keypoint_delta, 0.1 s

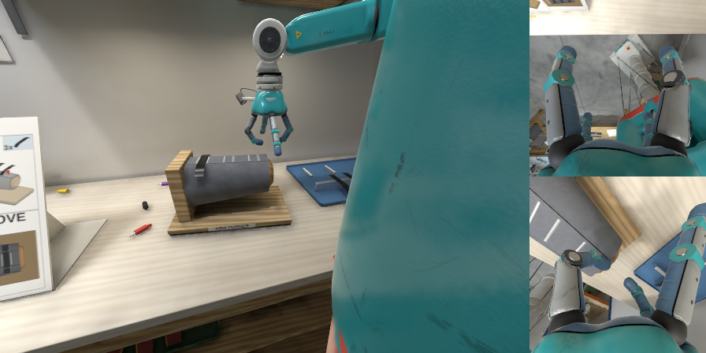R 10 141 459, 0 100 0, 98 0 18, 29, tips 0 -21 111, 96 0 109, 0 22 111, -96 0 108. L -212 -82 90, 0 100 0, 51 0 86, 126, tips 0 73 123, 73 0 123, 0 -73 123, -73 0 123. Base. Head -59 27. Camera 1178, 0 45 89, 100 0 0

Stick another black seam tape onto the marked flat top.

R562505519495500497503501500t500500500i500500500m500501500r500500500 L501500500499500499499500499 B500500500
